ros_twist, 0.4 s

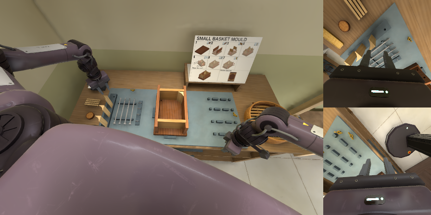R 363 -205 205, -1 -1 -100, -97 26 0, 38. L 395 551 204, 0 0 -100, 92 -39 0, 37. Base. Head 25 60. Camera 115 30 822, 45 20 -87, 42 -91 0

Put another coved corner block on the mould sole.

right_twist: {linear: {x: 0.000, y: 0.000, z: 0.000}, angular: {x: 0.00, y: 0.00, z: 0.00}}
right_gripper: {position: 0.038}
left_twist: {linear: {x: -0.024, y: 0.047, z: -0.010}, angular: {x: 0.00, y: 0.00, z: 0.00}}
left_gripper: {position: 0.037}
cmd_vel: {linear: {x: 0.000, y: 0.000}, angular: {z: 0.000}}
head: {pan: 0.00, tilt: 0.00}
